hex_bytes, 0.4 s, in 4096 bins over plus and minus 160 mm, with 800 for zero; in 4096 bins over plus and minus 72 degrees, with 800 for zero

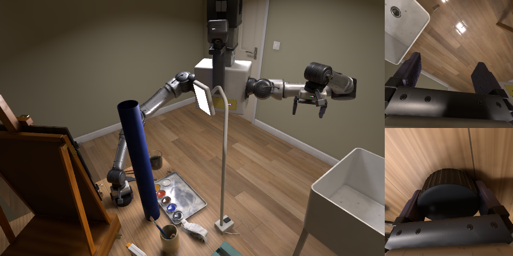R -439 1012 851, 0 100 0, -89 0 -46, 87. L 474 489 847, 0 100 0, -94 0 35, 94. Camera 1032, -2 54 84, 100 4 0

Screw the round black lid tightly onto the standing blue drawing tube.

8017FD6FD8008008002E681B79F8FE7EF813807000
